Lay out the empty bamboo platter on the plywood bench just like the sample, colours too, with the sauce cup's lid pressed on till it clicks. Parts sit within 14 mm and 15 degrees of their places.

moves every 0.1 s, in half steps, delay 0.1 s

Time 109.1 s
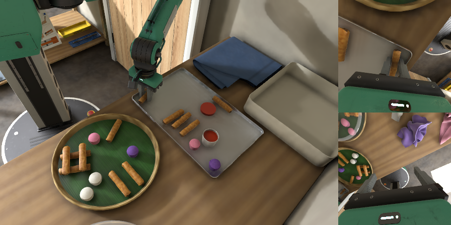C553 R388610292500600500407500462110e296566297 L489674398500600500416500555024e514597484

L498496501500500500497
L498496501500500500496
L498498501
L498498501500500500497
hold
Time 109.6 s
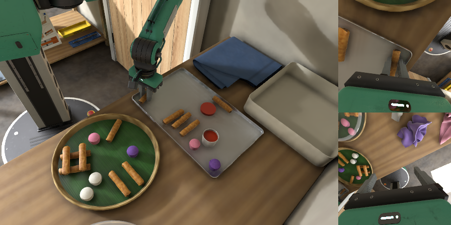C553 R388610292500600500407500462110e296566297 L489674398500600500416500555019e514597484

hold
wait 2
L496488501
L496474500
L494460489500496500500
L490452474500492500500
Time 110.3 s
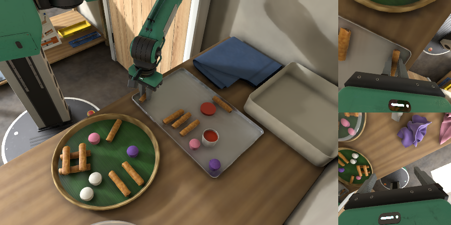C553 R388610292500600500407500462110e296566297 L488672398500600500416500555017e514597484

L482456447500490500500
L473464423500488500500
L469478407500486500500
L466488404500486500500e532466368
L466496404500486500500e523466369
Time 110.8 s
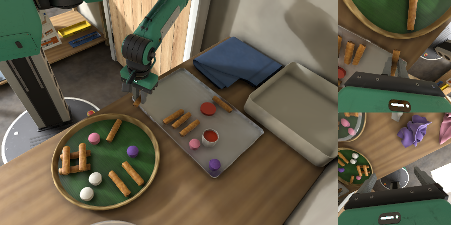C553 R388610292500600500407500462110e296566297 L483663380500600500411500545017e522591459

L468498405499488498500
L469504411497488499500
L473506423498488501500
L478510442498488501500
L485510461500490500500
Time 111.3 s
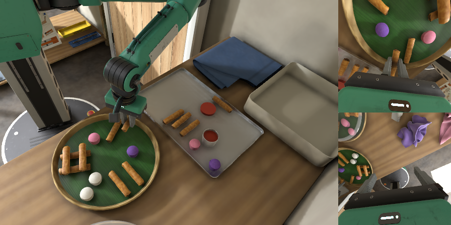C553 R388610292500600500407500462110e296567297 L477664359500600500407500536017e524586435

L492506479
hold
L498498501
hold
hold
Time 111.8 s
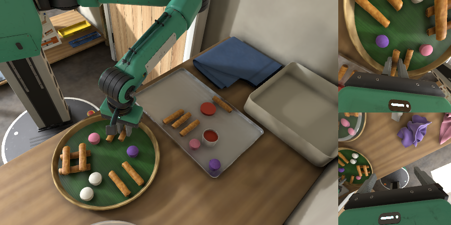C553 R388610292500600500407500462110e296567297 L475666353500600501405500532017e523586428

L498506501
L499516503
L499522503
L497522503
L498520501
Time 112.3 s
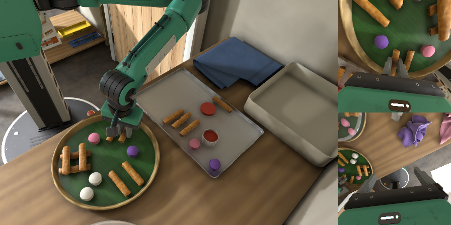C553 R388610292500600500407500462110e296567297 L475669353500600500405500532017e523588427

L498520501497500499500
L499516503
L499510503
hold
hold
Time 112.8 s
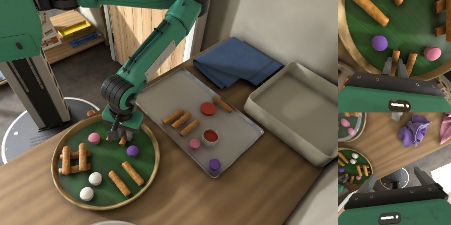C553 R388610292500600500407500462110e296567297 L475674353500600499405500532017e523589427

hold
L496498501500500500510
hold
L498496501
hold
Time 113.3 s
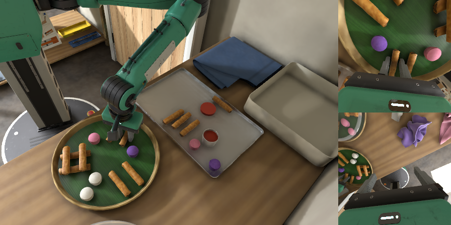C553 R388610292500600500407500462110e296567297 L475674353500600499405500532027e523589427

L498492501
L499482503
L501466504500502500500
L508452503500508500500e499480509
L528448506500514500503
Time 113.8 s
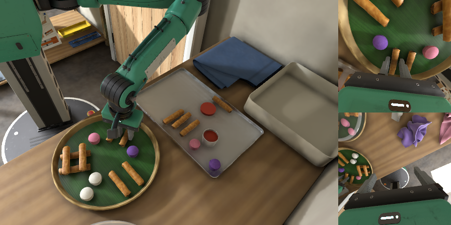C553 R388610292500600500407500462110e296567297 L475669354500600500406500533027e523587429

L557454510500520500500
L581468516500522500500
L593478519500522500500
L594490518500522500500
L596496517500522500500e498506541
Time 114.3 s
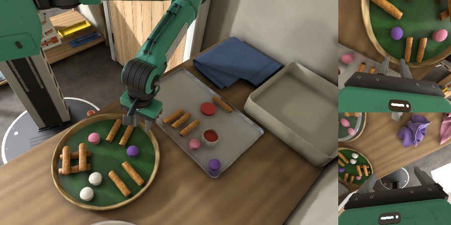C553 R388610292500600500407500462110e296566297 L491661356500600500412500548030e524587441

L596500517499522498500e498502539
L596500517499522498500e498504529
L590502517499524498500e498508522
L583504516499524498500e498504518
L567508513499520498500
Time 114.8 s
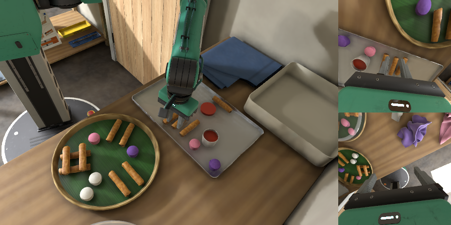C553 R388610292500600500407500462110e296567297 L518661361500600500425500567030e523589453

L548508509499516498500
L530508506500512500500
hold
hold
L496496501499500498500
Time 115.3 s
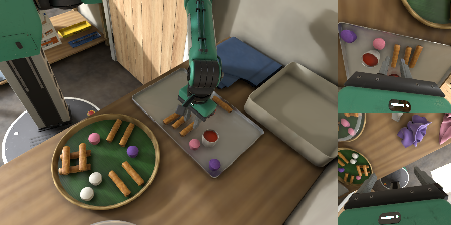C553 R388610292500600500407500462110e296566297 L528664363499600500433500574030e523589454

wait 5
L496496501
hold
hold
hold
L500512504
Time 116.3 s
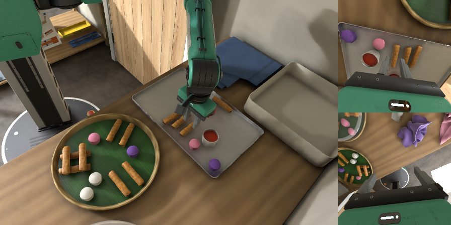C553 R388610292500600500407500462110e296567297 L528663363500600500433500574030e523589454

L501528508500502500500
L501536508
L500534506500502500497
L498528505500502500496
L497522503
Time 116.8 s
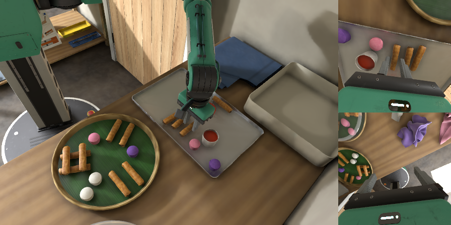C553 R389610292500600500407500462110e296566297 L528670364500600500434500575027e523591454

L498516501499500498497
L498510501
L498504501500500500497
hold
L498496501500500500497
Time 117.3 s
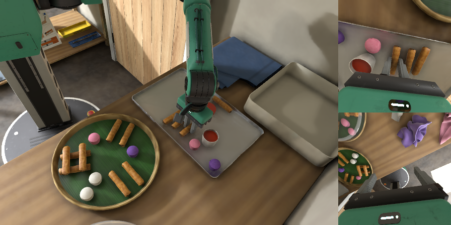C553 R388610292500600500407500462110e296566297 L528674364500600500434500575020e523591453

hold
hold
hold
L498486501
L496472501
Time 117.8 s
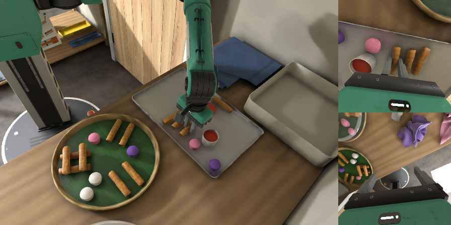C553 R388610292500600500407500462110e296567297 L528674364500600500434500575018e523591453

L493456498
L484444491
L460446472e502482471
L436456454e504476449
L420472440
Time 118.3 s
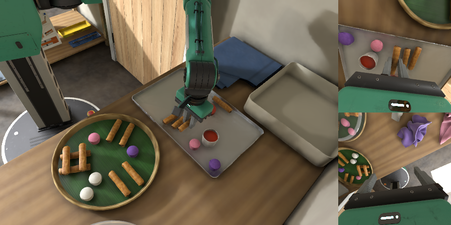C553 R388610292500600500407500462110e296567297 L525664362500600499434500575018e523589453

L415484438
L412494437
L412496437
L412500437500498500500e492486405
L414500436e487486402
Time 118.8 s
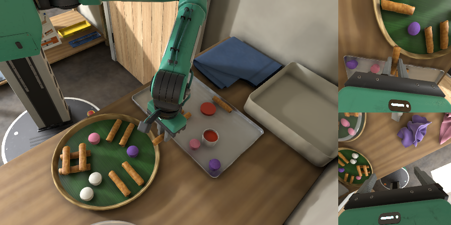C553 R388610292500600500407500462110e296566297 L504660345500600500434500575018e524585434

L414500436500500500500e483490404
L415504438e477492404
L421504442
L430506451
L445506463
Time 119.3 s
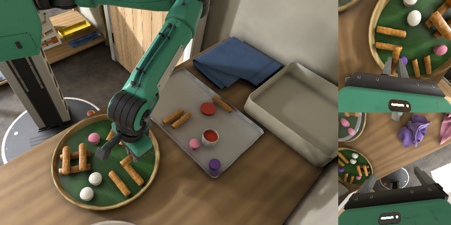C553 R388610292500600500407500462110e296567297 L481662327500600500434500575018e518582407

L462510474
L480506486
hold
hold
hold
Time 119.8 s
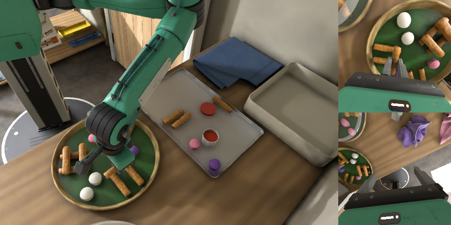C553 R388610292500600500407500462110e296566297 L474664322500600500434500575018e516583401

hold
hold
L501498502
hold
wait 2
L499506503
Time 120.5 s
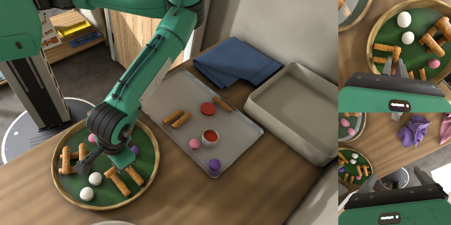C553 R388610292500600500407500462110e296566297 L474664322500600500434500575018e516583401

L501514502
L501520502
L500520500
L498516501
L498510501
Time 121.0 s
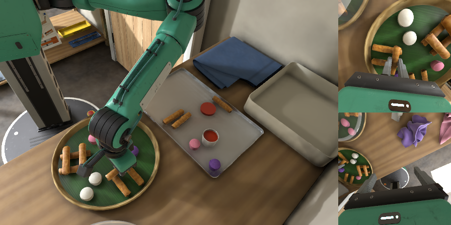C553 R388610292500600500407500462110e296567297 L475668322500600500434500575018e516585401

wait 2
L499498503
hold
L499498503500500500509
hold
L498494501
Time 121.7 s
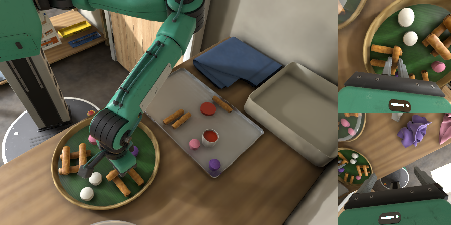C553 R388610292500600500407500462110e296566297 L475669323500600500434500575027e516586401

L498484501
L499474503e497484499
L507462512
L516456526500500500497
L532462550500502500500
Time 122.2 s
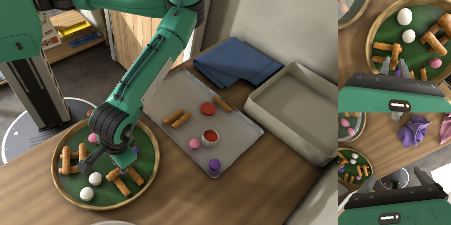C553 R388610292500600500407500462110e296567297 L476662325500600500434500575024e517582405

L548476572500502500497
L557486583500502500500
L558492587500502500500e522506599
L558498587502504499500e516506594
L560502584
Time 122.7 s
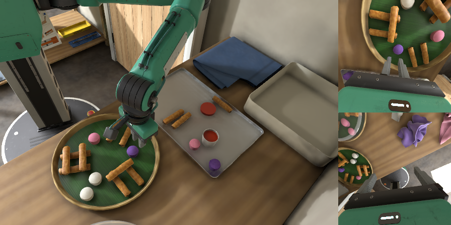C553 R388610292500600500407500462110e296567297 L489659343500600499435500576021e523583424

L558506587500502500500
L558508585500502500500
L553508578
L545512568501502497500
L532516552
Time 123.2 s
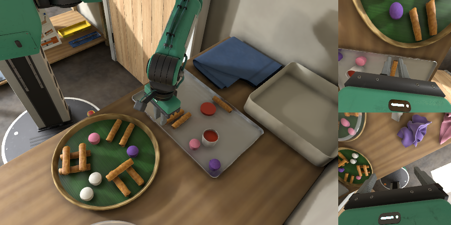C553 R388610292500600500407500462110e296566297 L505662366500600500437500578021e523589455

L522516535500502500500
L511508517
hold
hold
L498498501
L498500501500500500503
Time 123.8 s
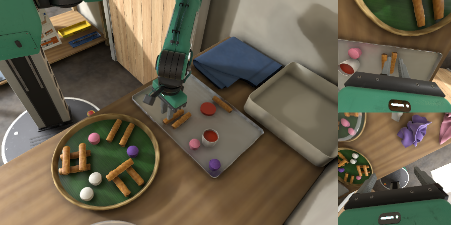C553 R388610292500600500407500462110e296566297 L508664371500600500438500578021e522590461

L498512501
L497524499
L497530499
L497530499
L498528501
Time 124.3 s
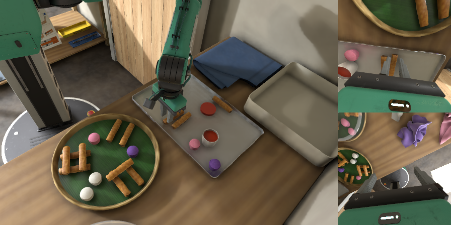C553 R388610292500600500407500462110e296566297 L508668370499600500438500578024e522591459

L498522501499500498500
L498516501
L498510501
hold
hold
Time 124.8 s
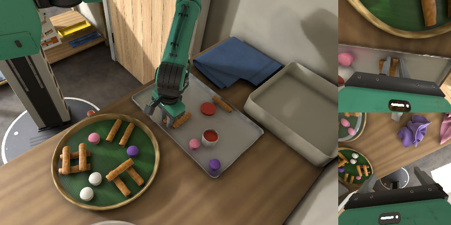C553 R388610292500600500407500462110e296566297 L508675370500600500438500578024e523592458

L498496501500500500497
hold
hold
L498498501500500500497
hold
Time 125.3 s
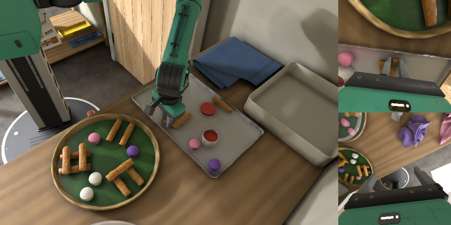C553 R388610292500600500407500462110e296566297 L508674370500600500438500578019e523592458

hold
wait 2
L496486501
L496472501
L498454501
L496438500
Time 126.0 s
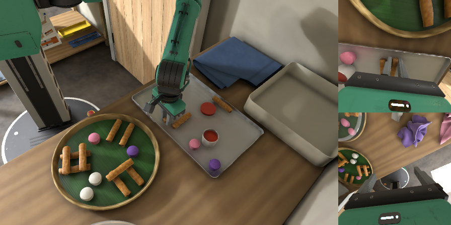C553 R388610292500600500407500462110e296566297 L508671370500600500438500578018e523591458

L489420487
L481412473500498500500
L471420451e507474446
L462436433e509466422
L454458417502498499500
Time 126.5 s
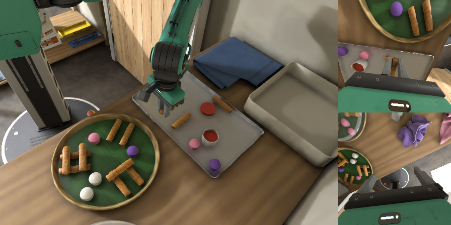C553 R388610292500600500407500462110e296566297 L504652363500600499437500578018e523588455

L449476410
L448490408500498500500
L446496409
L446500407e483486387
L448500406500498500500e477486389
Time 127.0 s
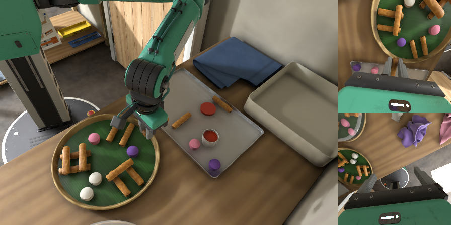C553 R389610292500600500407500462110e296566297 L490648336500600501436500577018e522581422

L448500408e472490393
L447502411497498499500e469496401
L452504418497498499500e465498408
L460506428e466502421
L468508444498498501500e469502435
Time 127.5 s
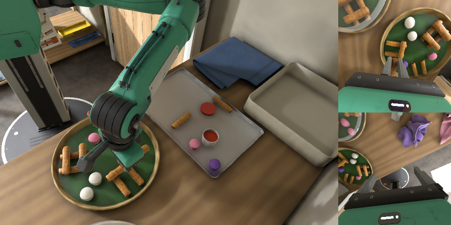C553 R388610292500600500407500462110e296566297 L479649315500600501435500576018e516579402

L476508460e477502455
L488504481e489508476
Le496508489
L499498503
hold
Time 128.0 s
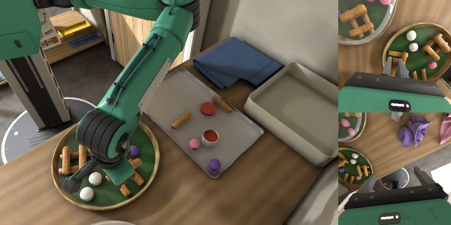C553 R388610292500600500407500462110e295566297 L476651308500600500434500575018e511580392

L498500501
L498512501
L501526502
L501534502
L501534502
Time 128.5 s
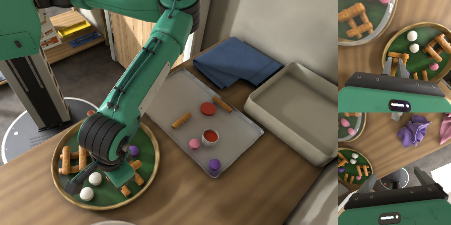C553 R388610292500600500407500462110e295566297 L476656308500600500434500575018e512582392

L500534500
L499534503
L498534501e493510488
L500534500e493510488
L500528500e497516493
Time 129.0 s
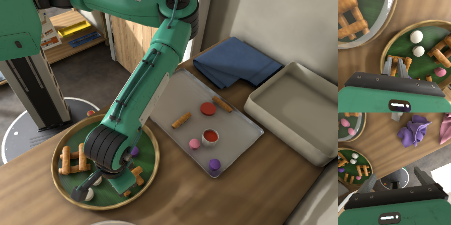C553 R388610292500600500407500462110e296567297 L476665308500600500434500575018e511586390

L499522503e496514491
L499516503e498512494
L499510503e495510493
L500502500
hold
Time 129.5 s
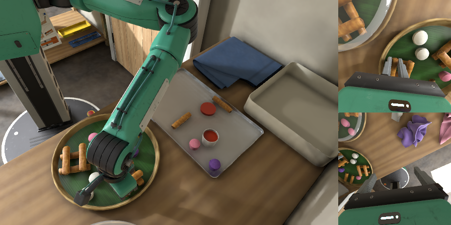C553 R388610292500600500407500462110e295566297 L476670308500600500434500575018e511588390

L498494501
hold
L499498503500498500509
hold
L498494501
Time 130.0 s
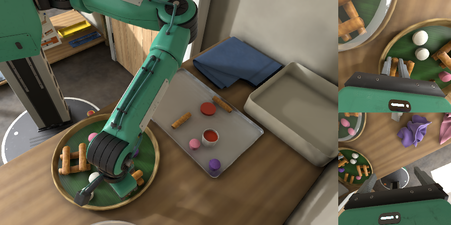C553 R388610292500600500407500462110e296567297 L476669308500600500433500575027e511588390

L498484501
L500472504
L508460516
L521456533500500500503
L541464557
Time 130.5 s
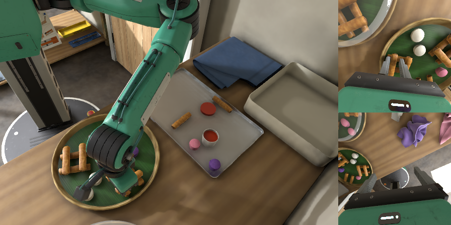C553 R388610292500600500407500462110e296567297 L477663310500600500433500575029e512586392

L556476579e535490581
L565488593e535494594
L568494594502498499500e533504599
L568498596e527510599
L568500596e521506606
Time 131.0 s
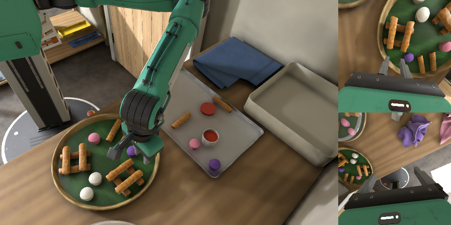C553 R388610292500600500407500462110e296566297 L493659331500600500433500574030e521584414

L568502596
L568500594500498500500
L566504595
L565506593
L560510586
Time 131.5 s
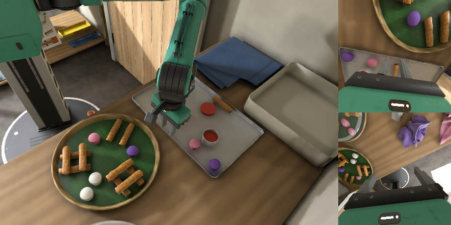C553 R388610292500600500407500462110e296567297 L510660356500600500432500573030e524588444

L552512576
L539514558501498497500e491506555
L527512539
L512506521
L503502507500500500500
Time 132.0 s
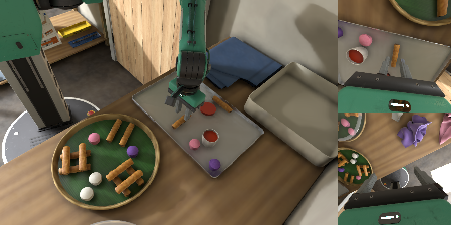C553 R388610292500600500407500462110e296567297 L522664372500600500432500573030e522592463

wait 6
L496496501
hold
hold
L498498501
L498506501
L498518501
